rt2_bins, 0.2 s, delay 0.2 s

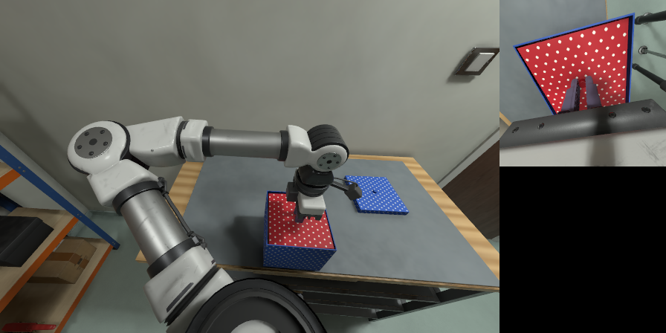R 512 -103 171, 1 0 -100, -100 -1 -1, 12. Base. Camera 252 6 587, 72 6 -69, 8 -100 0

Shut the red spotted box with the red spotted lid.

0 128 128 128 128 128 128 189 128 128 128
